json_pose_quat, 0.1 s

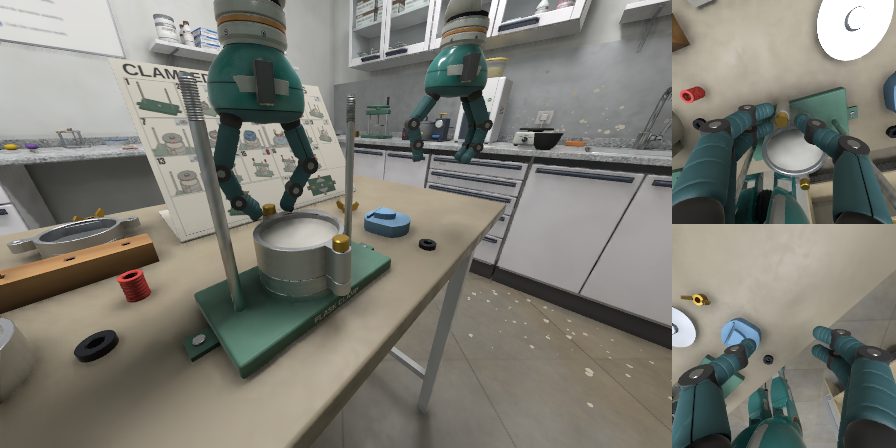R 435 -419 127, 1 0 -100, -51 -86 0, 62, tips 0 -40 145, 12 39 146, -12 40 147. L 444 -116 89, 1 2 -100, -11 -99 -2, 22, tips 0 20 145, 12 -19 147, -12 -19 147. Base. Head -32 24. Camera 184 -48 174, 78 -48 -41, -52 -85 0
{"right": {"position": [0.435, -0.419, 0.127], "rotation": [0.002, -0.964, 0.266, -0.003], "gripper": 0.062, "thumb": [0.000, -0.040, 0.145], "index": [0.012, 0.039, 0.146], "middle": [-0.012, 0.040, 0.147]}, "left": {"position": [0.444, -0.116, 0.089], "rotation": [0.010, -0.999, 0.053, -0.006], "gripper": 0.022, "thumb": [0.000, 0.020, 0.145], "index": [0.012, -0.019, 0.147], "middle": [-0.012, -0.019, 0.147]}, "base": [0.000, 0.000, 0.000], "head": [-0.552, 0.422]}

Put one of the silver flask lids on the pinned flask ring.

{"right": {"gripper": 0.063, "index": [0.012, 0.040, 0.146]}, "left": {"gripper": 0.025, "thumb": [0.000, 0.021, 0.145], "index": [0.012, -0.021, 0.147], "middle": [-0.012, -0.021, 0.147]}}
